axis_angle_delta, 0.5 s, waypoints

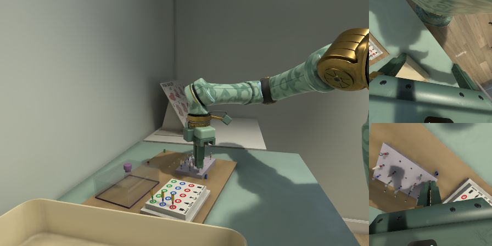R 319 -498 55, 0 0 -100, 0 100 0, 5. L 285 1 319, 0 0 -100, 0 100 0, 110. Base. Camera 611 65 335, -39 -89 -24, -92 40 0

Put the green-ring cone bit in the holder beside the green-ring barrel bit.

right position: 4.5 2.6 6.2; rotation: 0.07 0.99 -0.10 0.1; gripper: 0.0
left position: 0.0 0.0 0.0
base: 0.0 0.0 0.0
